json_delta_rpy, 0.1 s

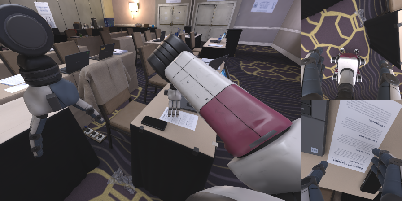R 624 -528 54, 0 0 -100, -77 63 0, 105, tips 0 -67 143, 23 56 147, 0 56 147, -23 55 147. L 530 -22 270, 0 0 -100, 0 -100 0, 126, tips 0 76 145, 23 -74 147, 0 -74 147, -23 -74 147. Camera 217 -53 520, 67 -50 -55, -60 -80 0

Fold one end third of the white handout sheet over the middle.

{"right": {"position": {"x": -5.5, "y": -2.2, "z": -1.6}, "rotation": {"roll": 0.0, "pitch": 0.1, "yaw": 8.6}, "grip": 0.77}}
